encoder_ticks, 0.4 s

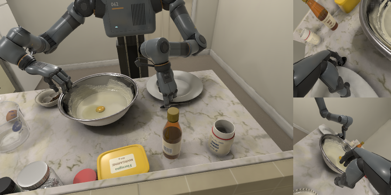R joints 7 55 11 109 100 -86 -50, 497 -318 112, 6 20 -98, 31 93 21, 46, tips 17 15 124, 26 78 125, 6 78 125, -15 79 121. L joints 37 29 -43 105 29 -107 63, 540 102 27, -35 7 -93, -92 -21 33, 40, tips 17 -7 117, 27 -84 119, 6 -44 75, -13 -40 67. Torso joints 700. Camera 1156 -31 519, -79 7 -61, 13 99 -6
2132,2675,2172,3289,3191,1064,1482,46,17,15,124,26,78,125,6,78,125,-15,79,121,2473,2378,1556,3247,2377,830,2762,40,17,-7,117,27,-84,119,6,-44,75,-13,-40,67,700

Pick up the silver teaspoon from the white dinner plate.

2136,2674,2169,3285,3191,1064,1481,47,17,15,124,26,78,125,6,78,125,-16,79,121,2470,2376,1549,3236,2374,841,2762,41,17,-7,117,27,-85,119,6,-44,75,-13,-40,67,699
